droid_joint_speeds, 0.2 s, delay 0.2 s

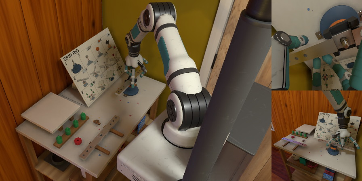R joints 36 60 75 -11 39 -44, 583 -418 86, 2 -16 -99, 96 28 -2, 36, tips 0 -40 146, 112 -36 129, 12 17 146, -9 14 147, -108 -35 133. Torso joints 781. Base. Camera -114 534 952, 44 -62 -65, -78 -62 7

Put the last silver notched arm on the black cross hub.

[-0.08, -0.29, 0.34, -0.02, -0.04, 0.10, 0.78, 0.000, 0.000, 0.000, 0.000, 0.000, 0.000, 0.000, 0.000, 0.000, 0.000, 0.000, 0.000, 0.000, 0.000, 0.000, 0.000, 0.000, 0.000, 0.00]
